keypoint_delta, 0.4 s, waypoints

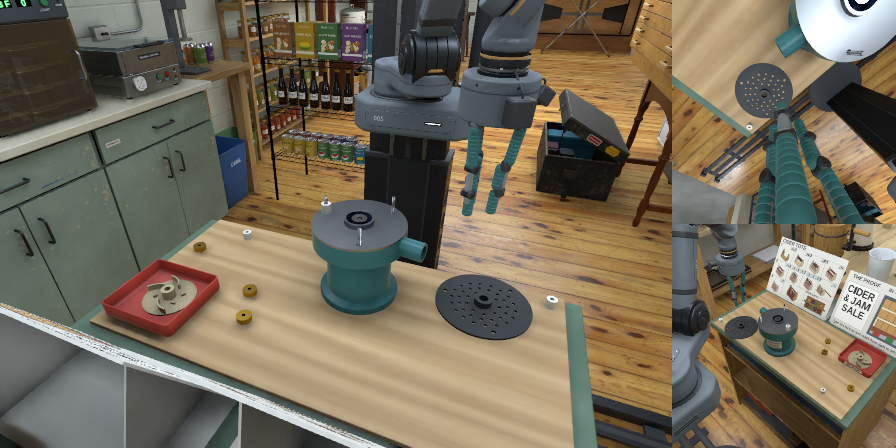R 219 314 567, 0 100 1, -92 -1 39, 29. Base. Camera 1334, -1 52 85, 100 2 0

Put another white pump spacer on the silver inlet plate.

R612588473502500499502501499 B500500500
